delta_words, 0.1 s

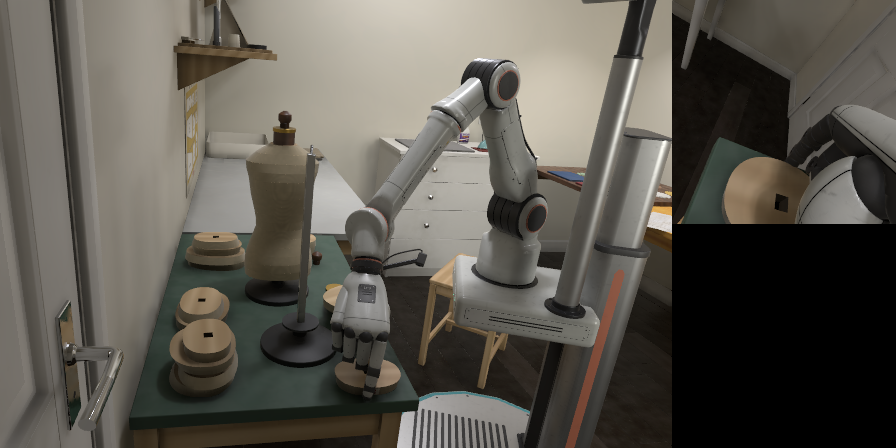R 111 587 838, 1 100 0, -7 1 -100, 62, tips 21 9 177, 21 121 178, 9 64 89, -14 61 80, -31 59 73. Base. Camera 608, 3 32 95, 100 -8 0

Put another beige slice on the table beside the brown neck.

R left 1 tipright 1 open 1t500500500i500500500m500500500r500500500l501500500 B500500500
